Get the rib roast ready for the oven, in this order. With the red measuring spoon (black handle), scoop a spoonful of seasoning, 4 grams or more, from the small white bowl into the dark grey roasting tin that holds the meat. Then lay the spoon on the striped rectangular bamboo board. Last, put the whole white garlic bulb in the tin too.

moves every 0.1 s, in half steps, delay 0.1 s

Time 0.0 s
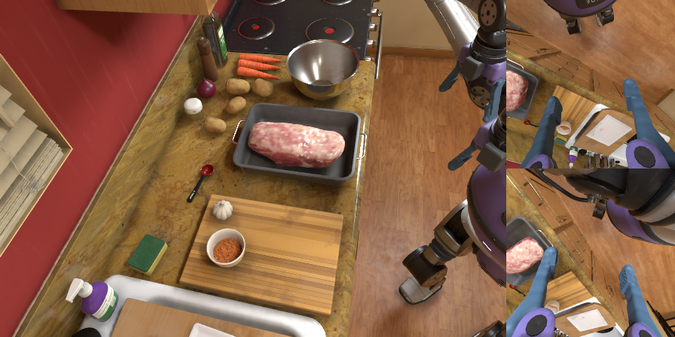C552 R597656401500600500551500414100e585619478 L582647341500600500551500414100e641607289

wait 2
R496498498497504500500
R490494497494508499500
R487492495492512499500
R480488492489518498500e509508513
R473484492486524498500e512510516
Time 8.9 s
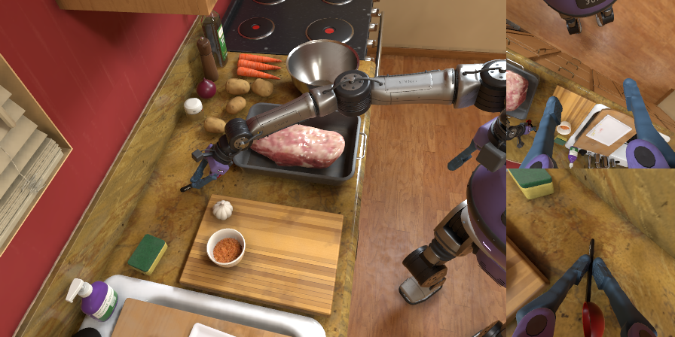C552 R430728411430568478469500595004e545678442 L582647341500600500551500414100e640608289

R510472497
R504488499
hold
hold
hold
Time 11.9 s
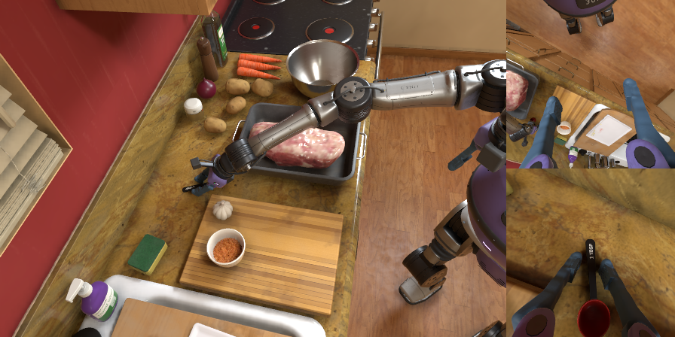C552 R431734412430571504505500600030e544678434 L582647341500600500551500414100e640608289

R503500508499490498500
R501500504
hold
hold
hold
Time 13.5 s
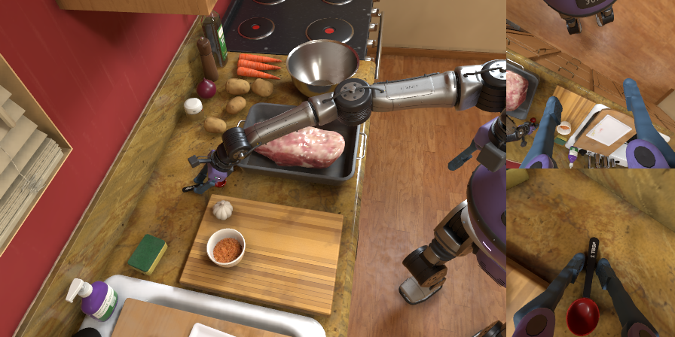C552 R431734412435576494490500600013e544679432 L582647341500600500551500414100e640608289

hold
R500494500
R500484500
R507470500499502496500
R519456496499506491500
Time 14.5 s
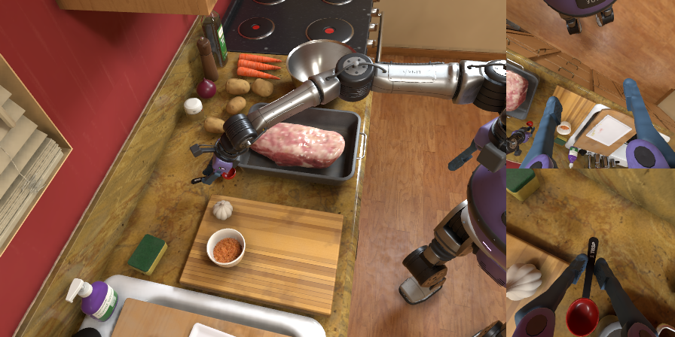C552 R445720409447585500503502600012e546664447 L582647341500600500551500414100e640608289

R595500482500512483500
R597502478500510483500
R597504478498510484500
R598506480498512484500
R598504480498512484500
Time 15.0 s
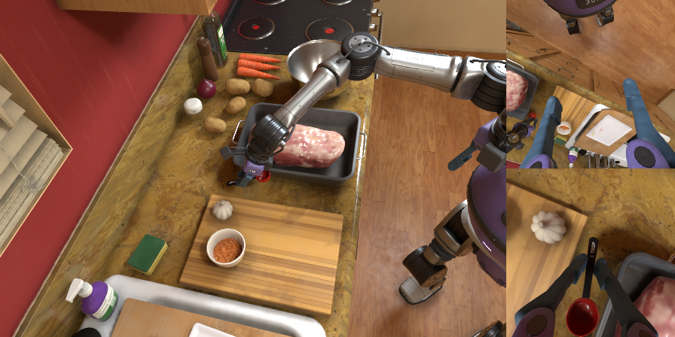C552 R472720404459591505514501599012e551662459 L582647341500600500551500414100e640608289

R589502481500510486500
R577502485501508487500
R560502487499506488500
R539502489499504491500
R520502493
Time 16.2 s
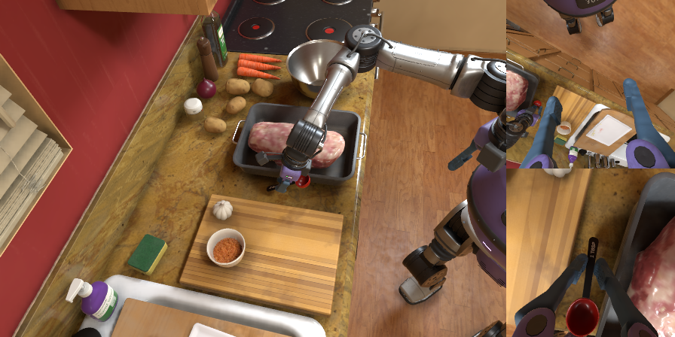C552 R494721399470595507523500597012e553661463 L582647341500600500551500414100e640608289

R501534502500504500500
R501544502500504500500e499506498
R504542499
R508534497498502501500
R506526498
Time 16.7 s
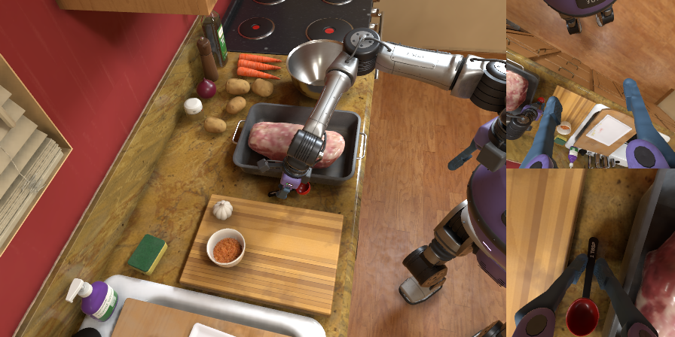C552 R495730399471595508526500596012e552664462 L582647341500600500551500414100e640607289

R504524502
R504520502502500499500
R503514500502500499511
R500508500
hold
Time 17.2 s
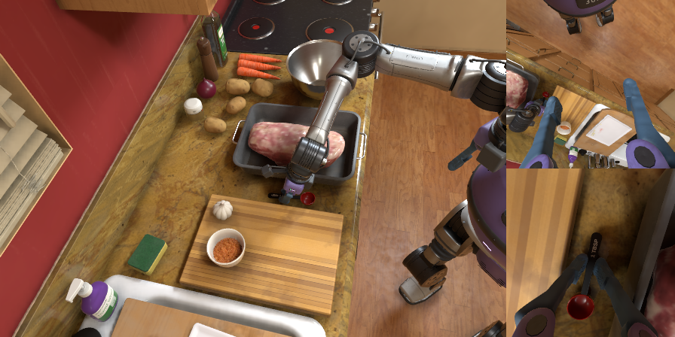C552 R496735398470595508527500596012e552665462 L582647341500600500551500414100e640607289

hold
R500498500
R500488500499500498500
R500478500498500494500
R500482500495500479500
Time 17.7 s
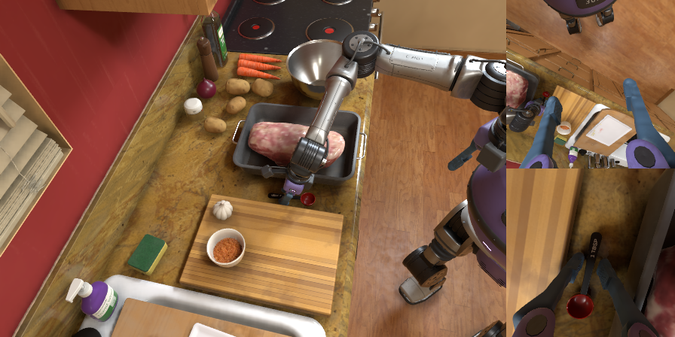C552 R496733399471596508527500596024e552664462 L582647341500600500551500414100e640607289

R500490500493498466500
R499494498491498460500
R499496498489498456500
R502496499489498456500
R502498499489498456500
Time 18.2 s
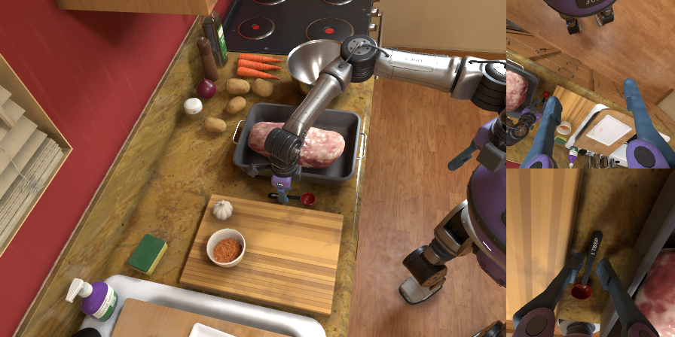C552 R496731399506600499525499597024e548666454 L582647341500600500551500414100e640607289

R500498497487498458500
R500498497489500461500
R500498500494500470500
R500498500497498482500
R500500500497500492500
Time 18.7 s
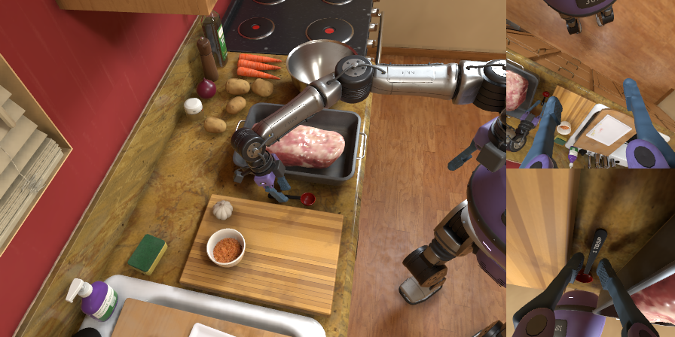C552 R496730398538592491524500597024e545669442 L582647341500600500551500414100e640607289

R501500502499500498500
R500500503
hold
hold
R500506500500502500500
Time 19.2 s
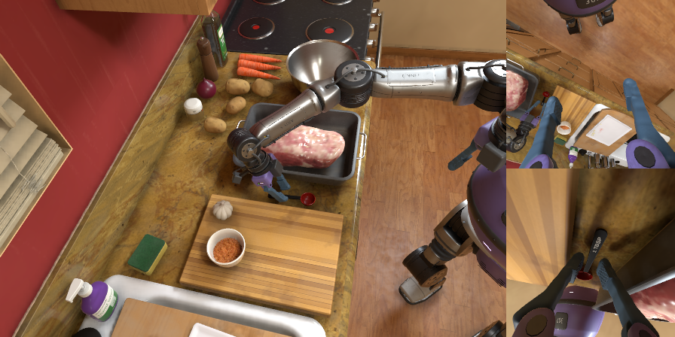C552 R496730398541591490523500597024e544670439 L582647341500600500551500414100e640607289

R502514499
R501520502500504500500
R500520500
R500516500
R502510499
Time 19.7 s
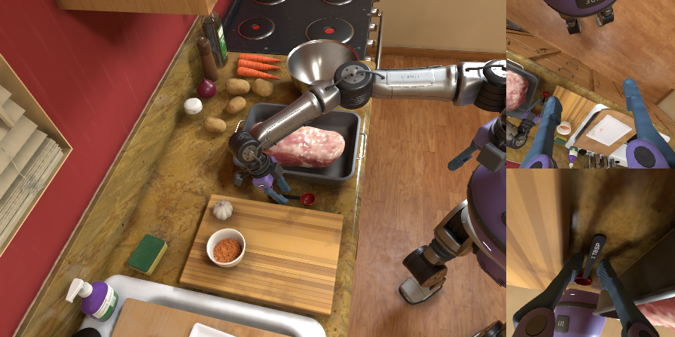C552 R496734398541590489526500597024e544672440 L582647341500600500551500414100e640607289

R500504500
R500502500501500502476
hold
hold
R500502500
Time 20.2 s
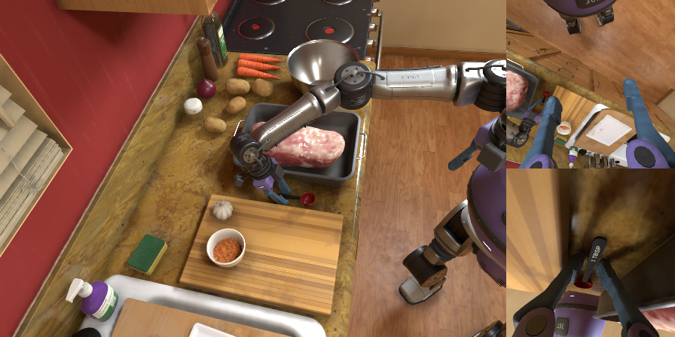C552 R496735398540591489526500597014e545672440 L582647341500600500551500414100e640607289

R500500500
R500488500
R498474501
R496452501
R494436502
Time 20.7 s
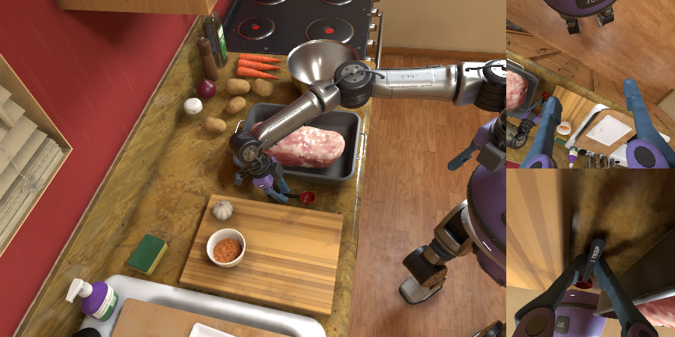C552 R496731398540591489526500597013e545670440 L582647341500600500551500414100e640607289

R492430503
R491436501
R493454500
R496472501
hold
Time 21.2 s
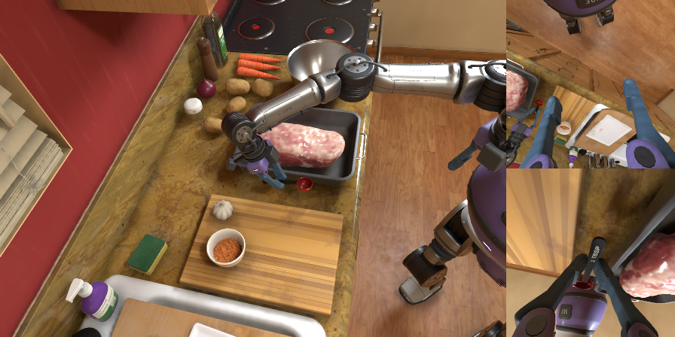C552 R494716399540591489526500597013e544664439 L582647341500600500551500414100e640607289

R498498501
hold
R500500500
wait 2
R488492494502504506500
R474482487504508517500
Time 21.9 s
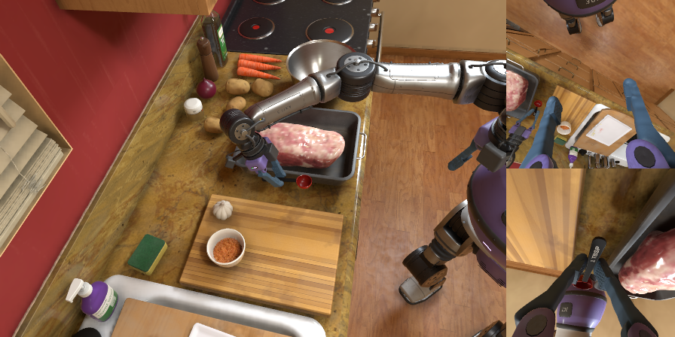C552 R493714399540591489526500597013e544663438 L582647341500600500551500414100e640607289

R458470476506514530500
R445462468507520541500
R441458466511522546500e504460499
R441458466511522546500
R445458463512522548500
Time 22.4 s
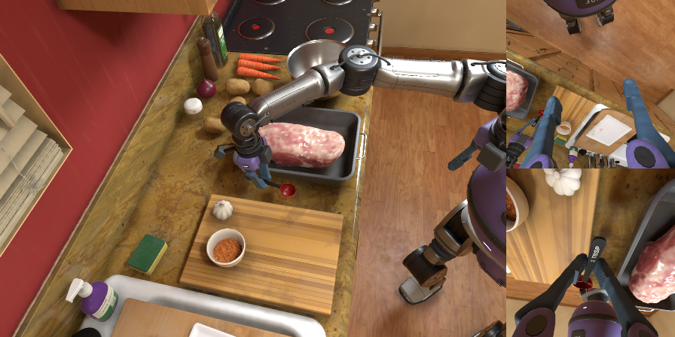C552 R480705391506600493541504591013e545654437 L582647341500600500551500414100e640607289

R450462464515520546500
R453466462517520544500
R457470460517520544500
R461474459520518545500
R463476458521518544500
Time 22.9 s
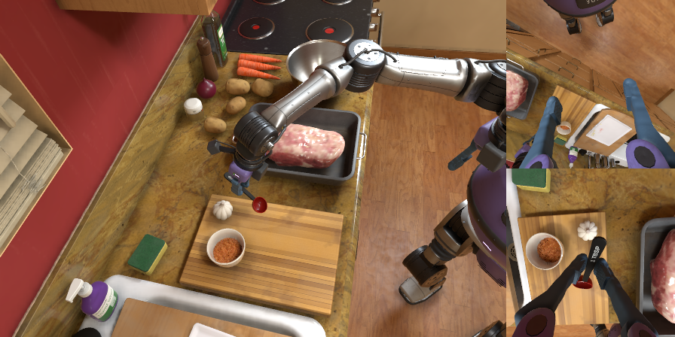C552 R467695381464593511555511583013e545648427 L582647341500600500551500414100e640607289

R464478457524518544500
R468482454526518543500
R469490453524518541500
R470498455524516541500
R475512461524512537500
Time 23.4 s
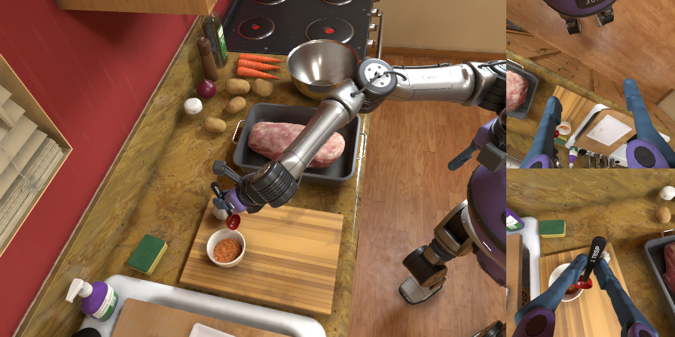C552 R457690368435566539563517576013e548650403 L582647341500600500551500414100e640607289

R482526468522508531500
R488530479515504521500
R492526489509502513500
R498514497
R502506499
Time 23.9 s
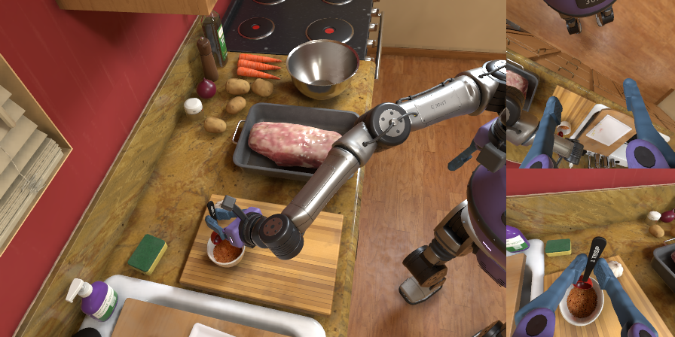C552 R453696362426544551563520575013e551661389 L582647341500600500551500414100e640607289

hold
hold
hold
R502512499505498507500
R503524498509498513500
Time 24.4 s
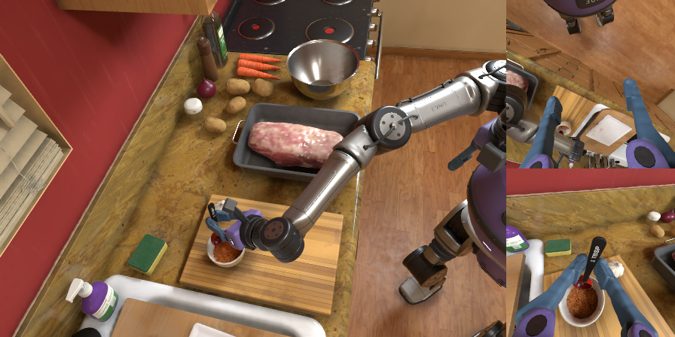C552 R454697362425542551562520576013e551661390 L582647341500600500551500414100e640607289

R503534498510500510500
R504534495507500507500
R502528496
R502522499
R502514499498500497500
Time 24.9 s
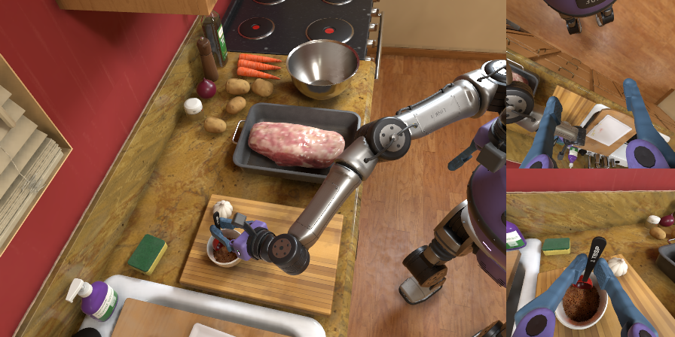C552 R454705361422534553561520577013e552667388 L582647341500600500551500414100e640607289

R503510498495500493500
R505508497491500491500
R507506495490500490500
R507504493492500489500
R510504493492500489500
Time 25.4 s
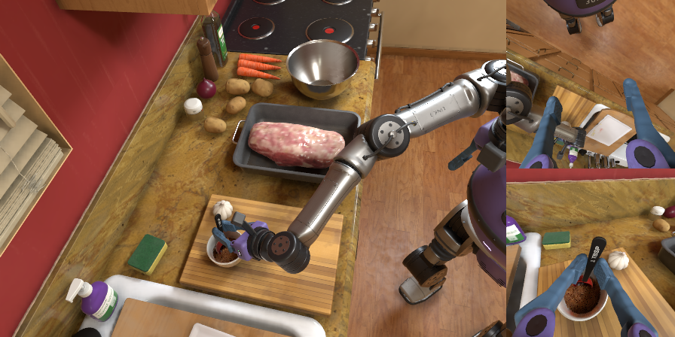C552 R456706360425543550562521575013e551665389 L582647341500600500551500414100e640607289

R511504492491500491500
R511504492491500491500
R508504494487500489500
R506506498484502484500
R502508503479502481500
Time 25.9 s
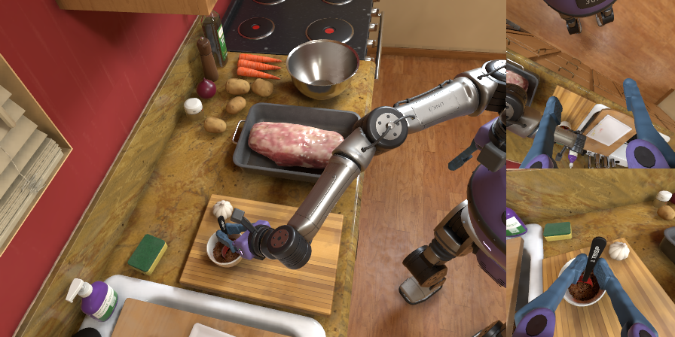C552 R458707358430556545565522573013e550662392 L582647341500600500551500414100e640607289

R497510507475502478500
R494510509472502478500
R494510512471502479500
R494512512469504480500
R495512513470506482500
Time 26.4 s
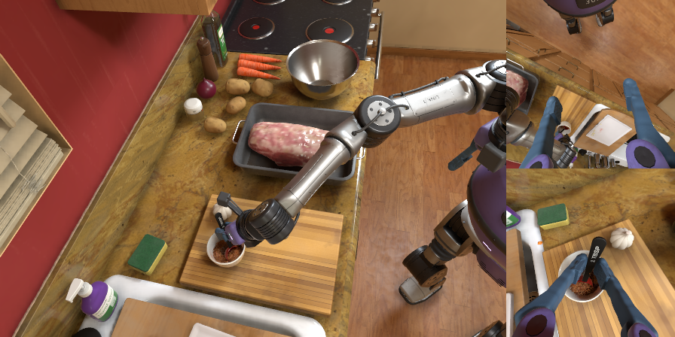C552 R457710361445578528572528564013e547661398 L582647341500600500551500414100e640607289

R496514512470508482500
R498514511470508482500
R499514513470510482500
R501512512470512485500
R503510510471514486500
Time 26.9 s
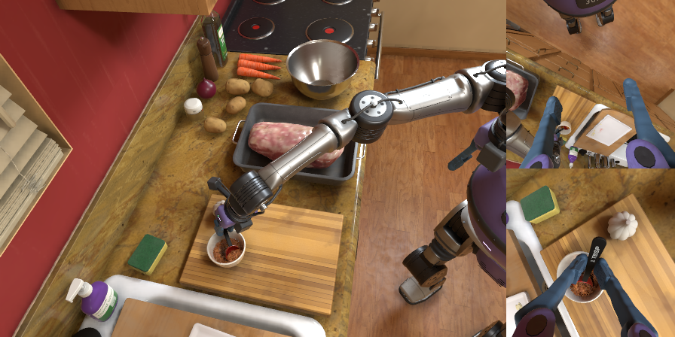C552 R457713364459591510581531550013e546663402 L582647341500600500551500414100e640607289

R504508512471514484500
R505506511471516484500
R506504508472518485500
R507502507474520487500
R509502506475520486500
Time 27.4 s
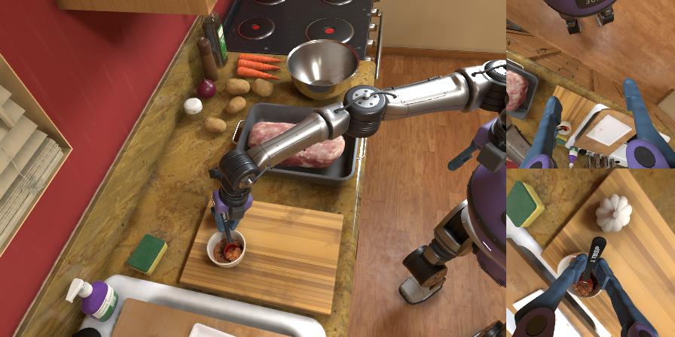C552 R458715367472595489591530528013e545664409 L582647341500600500551500414100e640607289

R509506506476520483500
R509508506476522483500
R508502504477522485500
R508494504478522483500
R509490506480524482500
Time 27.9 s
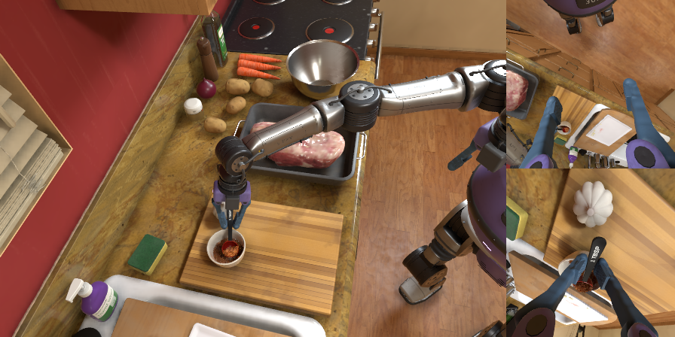C552 R461716368484594470599517499013e543666416 L582647341500600500551500414100e640607289

R508486504480524482500
R508486504481524484500
R508488504484524484500
R504492502490516490500
hold
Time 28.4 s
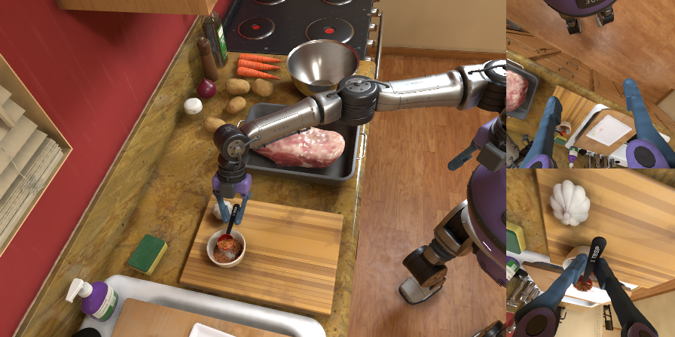C552 R462712369489590459597501477013e543666421 L582647341500600500551500414100e640607289

hold
hold
hold
hold
hold
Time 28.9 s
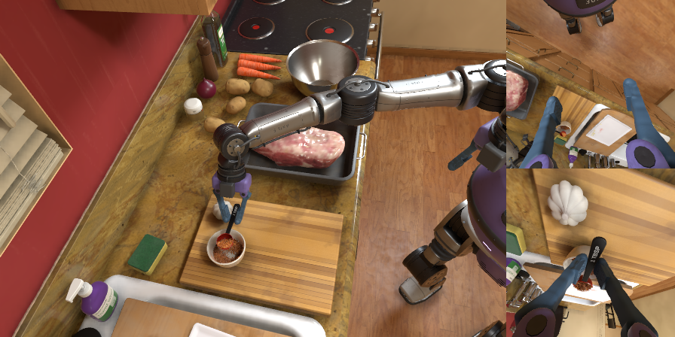C552 R462712369489591459597501477013e543666421 L582647341500600500551500414100e640607289

R501500509
R502498520500498500500
R505498538499496498500
R507498554500494497500
R509498575500492497500
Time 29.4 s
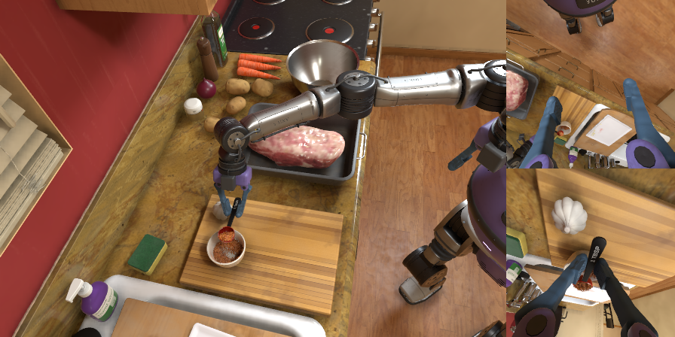C552 R463712377491591459598501479013e543667429 L582647341500600500551500414100e640607289

R511496588499492498500
R511496595499492498500
R510494598499490498500
R510494598500490497500
R510496598500490497500
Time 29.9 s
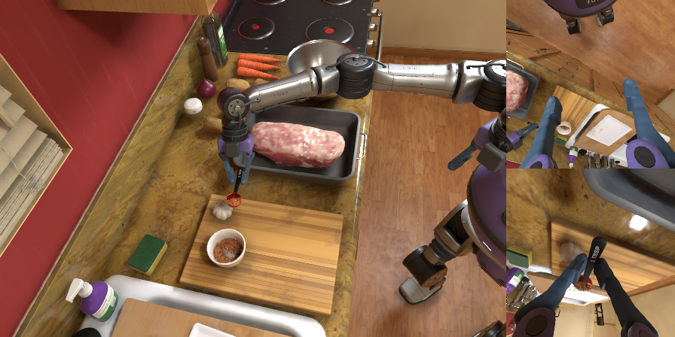C552 R466711403496591458599499488013e546667447 L582647341500600500551500414100e640607289

R509496596500492497500
R510496598500492497500
R511496595500490497500
R513494594503490498500
R511492585512492496500
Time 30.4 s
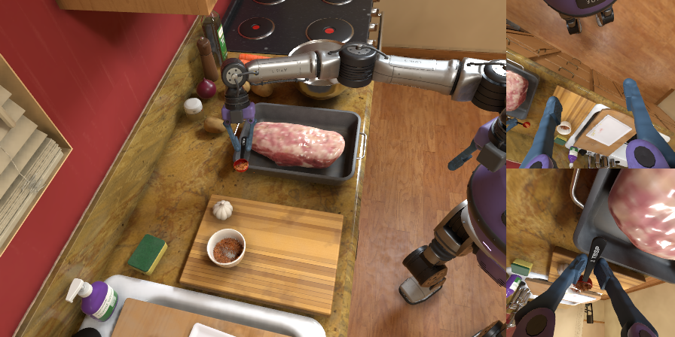C552 R469710430501591458600497497013e549666455 L582647341500600500551500414100e640607289

R510488574523494498500
R506482557536496499500
R504480547544496500500
R503480532550496504500
R502482523551498510500
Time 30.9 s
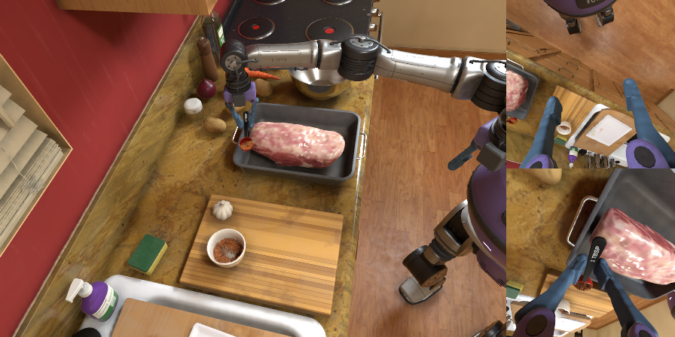C552 R471705446502600492600498500013e549660456 L582647341500600500551500414100e640607289

R503484510548496515500
R504486502545496519500
R504490495545496525500
R505492489543494526500
R507494485543494526500
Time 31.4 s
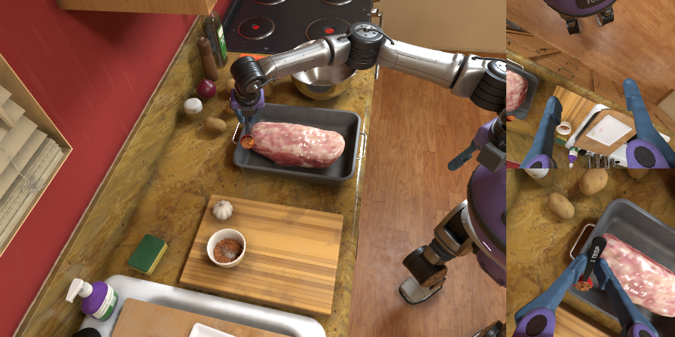C552 R472702446482592535598517507013e553659464 L582647341500600500551500414100e640607289

R508494484543494526500
R508496484543494526500
R509496481545494525500
R509496479546494526500
R509496479544494528500
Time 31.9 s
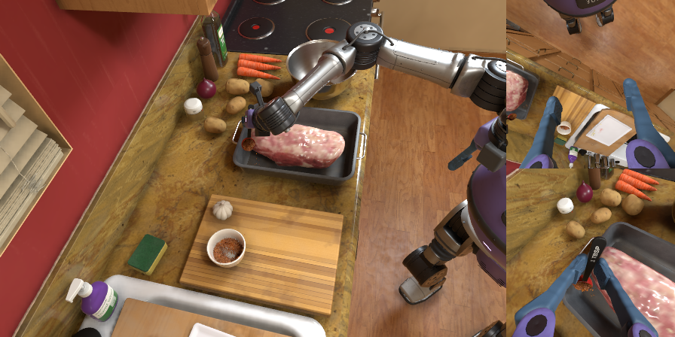C552 R475700441458561567590535524013e553660463 L582647341500600500551500414100e640607289

R512496479543494526500
R514498478543494526500
R512498479544494528500
R512498479543494526500e485506464
R512500482538496522500
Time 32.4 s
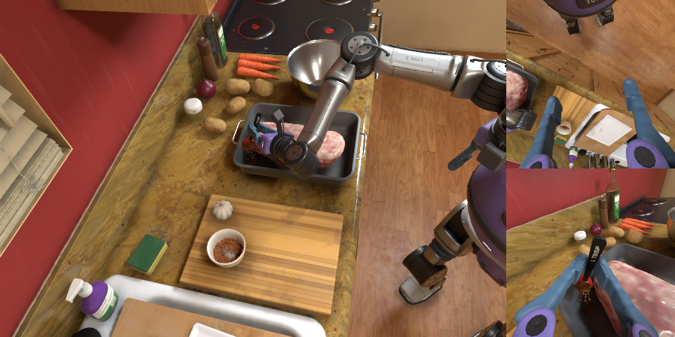C552 R478699435443517580578542547013e549662455 L582647341500600500551500414100e640607289

R510500483531496520500
R510502486527496518500e485480452
R507504490525498514500e486454439
R505498494518500512500e490462444
R503500498509500506500e495482469
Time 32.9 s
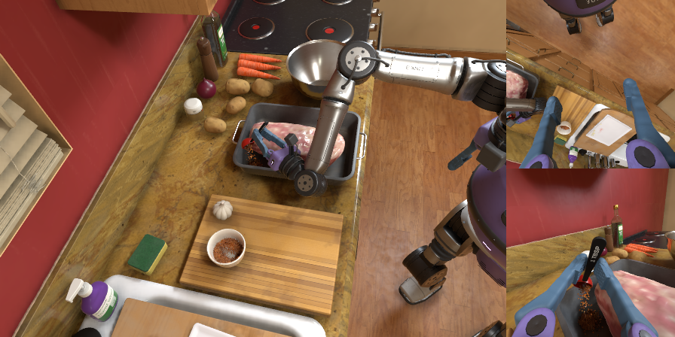C552 R481700432440487579569540560013e546657442 L582647341500600500551500414100e640607289

hold
hold
hold
hold
R500500500
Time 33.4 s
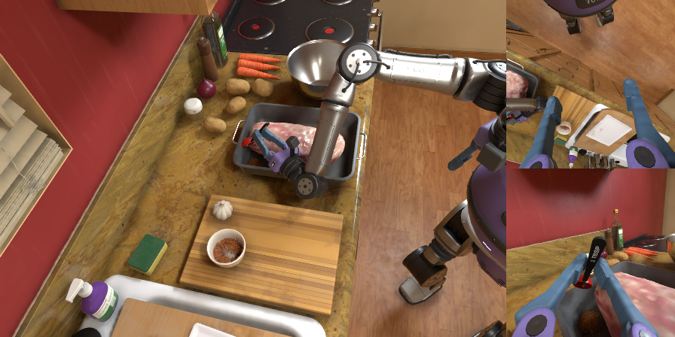C552 R481700432440486579569540560013e545656441 L582647341500600500551500414100e640608289

hold
hold
R503496493497498495500
R504490485491496487500
R509484474483492476500
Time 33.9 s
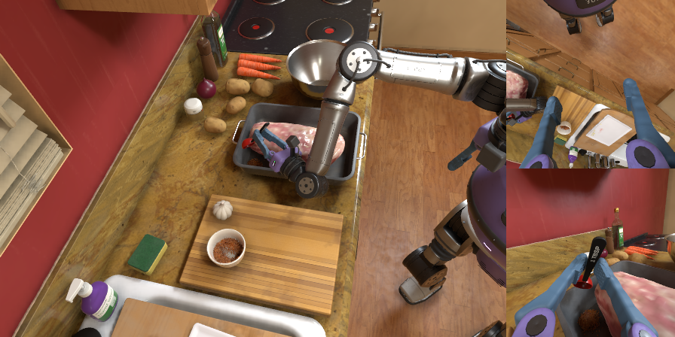C552 R481699430438491578570539560013e546654442 L582647341500600500551500414100e640608289

R511478463475490464500
R512478458470488458500
R512482455470486458500
R511488453472486456500e514472520
R509494454472486456500e512478516
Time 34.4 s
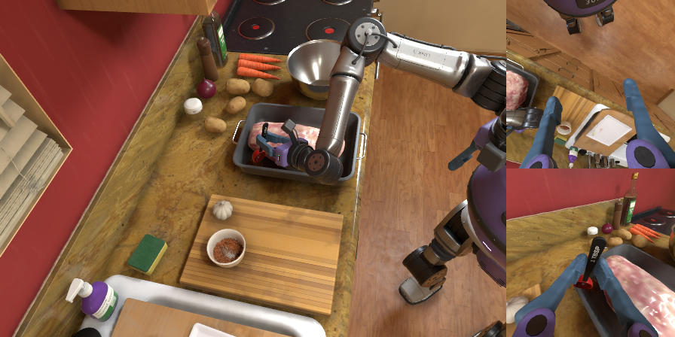C552 R484694419435536567576526560013e550646450 L582647341500600500551500414100e640608289

R509502454469486456500e508490514
R509510454469486456500e505494511
R509514454470486458500
R508518453470488458500
R510524451469488456500
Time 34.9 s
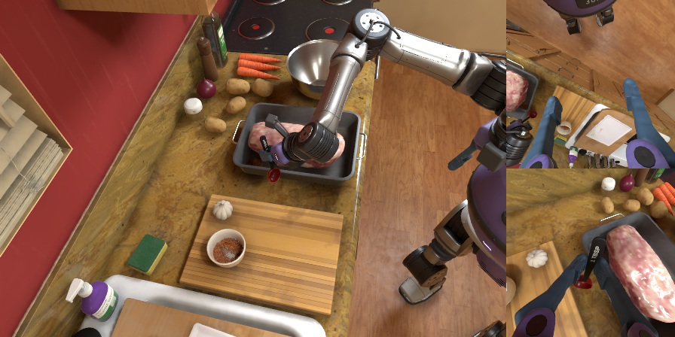C552 R487696405452577543576512564013e551644452 L582647341500600500551500414100e640607289

R513526449469486456500
R515528448470486458500
R515530445470486458500
R517532441470486458500
R520534442470486458500
